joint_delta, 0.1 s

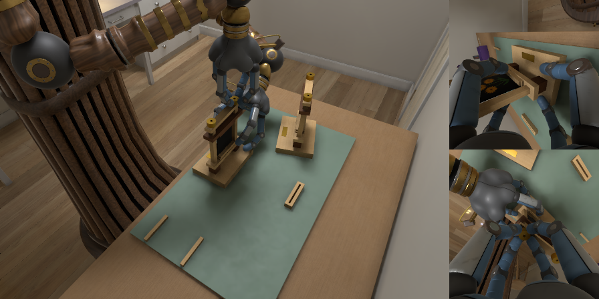R joints 18 9 -61 104 8 -108 147, 465 51 234, -1 0 -100, -22 -98 0, 20, tips 0 -19 179, 20 0 179, 0 21 178, -20 0 179. L joints 76 21 -104 69 83 -68 -61, 462 46 77, -14 -81 -57, -63 52 -58, 89, tips 0 54 178, 54 0 178, 0 -54 179, -55 0 179. Torso joints 692. Base. Camera 714 -577 720, -29 64 -72, 92 40 -2

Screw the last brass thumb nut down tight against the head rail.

R493497507502490501542501t500500500i500500499m500501500r499500499 L482498516483504498492508t500507502i500500500m500500500r478509502 T499 B500500500
